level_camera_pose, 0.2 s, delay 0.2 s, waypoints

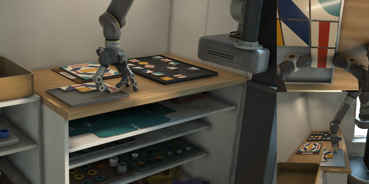R -85 482 1561, 2 100 1, 79 -3 61, 41, tips 0 -35 158, 30 99 175, 0 30 160, -30 96 176. Base. Camera 498, 1 30 95, 100 -4 0
R479621640502600501579497561041t500500500i500500500m500500500r500500500 B500500500

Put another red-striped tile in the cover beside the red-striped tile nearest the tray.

R479621640502600501579498561048t500496500m500504500
